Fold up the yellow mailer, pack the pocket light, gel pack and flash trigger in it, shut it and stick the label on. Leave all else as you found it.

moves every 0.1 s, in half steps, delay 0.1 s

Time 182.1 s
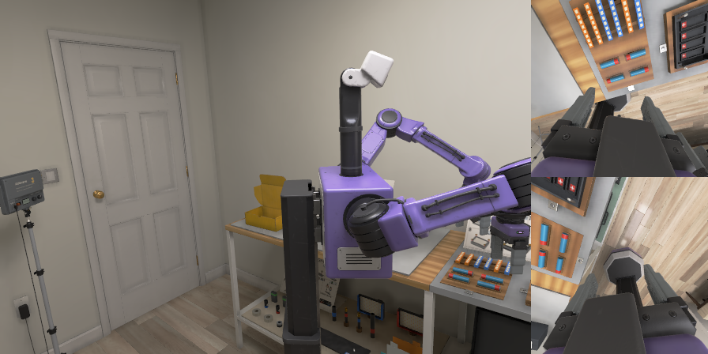C511 R668617464500600500487500401084e623540397 L679613522500600500531500405084e622517568

hold
R498500498
hold
hold
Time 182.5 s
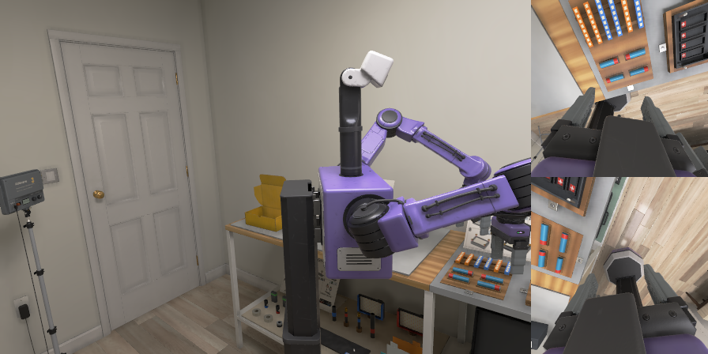C511 R668617464500600500487500401084e623540396 L679613521500600500531500405084e622517568

R500500500
hold
hold
L504512544502498498500
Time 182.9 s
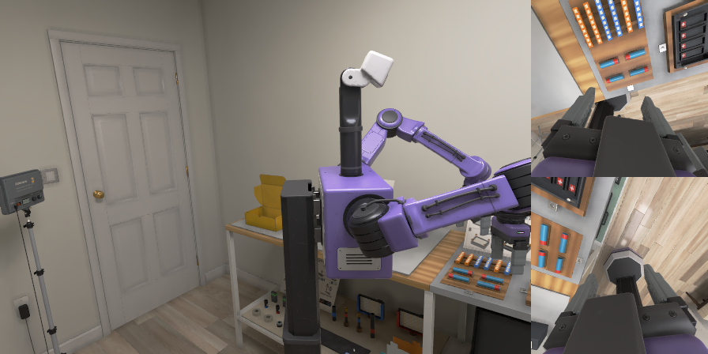C511 R668617463500600500487500401084e623540396 L679613521500600500530500405084e622517568

L510526590502498496500
L513538630504496494500e477520569
L514542644504496494500e475528575
L514544646504496494500e473532575
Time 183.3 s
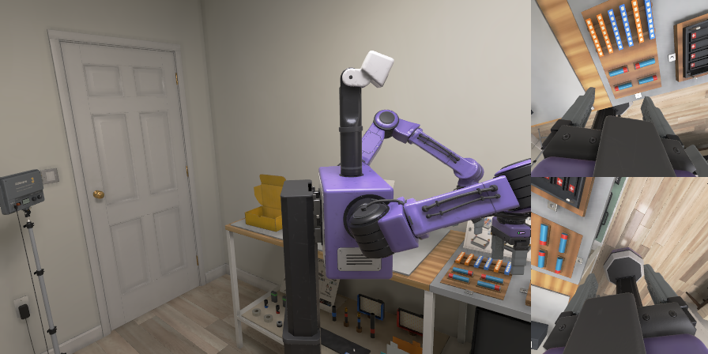C511 R668617463500600500487500401084e623540396 L681617534502600501532500405084e621518573

L514542646506496494500e471534571
L514542644506496494500
L514542646506496494500
L514542646504496494500e472542561
